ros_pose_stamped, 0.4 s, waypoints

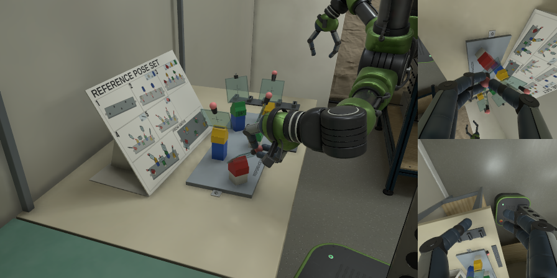R 396 -412 182, -4 9 -99, -99 -10 3, 54, tips 0 -36 145, 12 35 146, -12 35 146. L 259 403 158, 59 -39 -71, 81 28 51, 5, tips 0 10 142, 12 -11 145, -12 -12 145. Base. Camera -48 1041 550, 51 -72 -47, -82 -57 0
right_pose: {position: {x: 0.3957, y: -0.4123, z: 0.1818}, orientation: {x: -0.741, y: 0.670, z: 0.047, w: 0.021}}
right_gripper: {position: 0.0539}
right_thumb: {thumb_x: 0.0000, thumb_y: -0.0362, thumb_z: 0.1450}
right_index: {index_x: 0.0115, index_y: 0.0348, index_z: 0.1464}
right_middle: {middle_x: -0.0115, middle_y: 0.0348, middle_z: 0.1464}
left_pose: {position: {x: 0.2591, y: 0.4034, z: 0.1580}, orientation: {x: 0.598, y: 0.705, z: 0.044, w: 0.379}}
left_gripper: {position: 0.0049}
left_thumb: {thumb_x: 0.0000, thumb_y: 0.0104, thumb_z: 0.1423}
left_index: {index_x: 0.0115, index_y: -0.0109, index_z: 0.1448}
left_middle: {middle_x: -0.0115, middle_y: -0.0123, middle_z: 0.1448}
base: {forward: 0.0000, left: 0.0000, turn_left: 0.000}

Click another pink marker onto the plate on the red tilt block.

right_pose: {position: {x: 0.3954, y: -0.4122, z: 0.1818}, orientation: {x: -0.742, y: 0.669, z: 0.047, w: 0.022}}
right_gripper: {position: 0.0546}
right_thumb: {thumb_x: 0.0000, thumb_y: -0.0365, thumb_z: 0.1451}
right_index: {index_x: 0.0115, index_y: 0.0355, index_z: 0.1464}
right_middle: {middle_x: -0.0115, middle_y: 0.0354, middle_z: 0.1465}
left_pose: {position: {x: 0.2613, y: 0.4016, z: 0.1535}, orientation: {x: 0.598, y: 0.705, z: 0.043, w: 0.379}}
left_gripper: {position: 0.0000}
left_thumb: {thumb_x: 0.0000, thumb_y: -0.0109, thumb_z: 0.1312}
left_index: {index_x: 0.0115, index_y: 0.0094, index_z: 0.1347}
left_middle: {middle_x: -0.0115, middle_y: 0.0104, middle_z: 0.1331}
base: {forward: 0.0001, left: 0.0002, turn_left: 0.000}
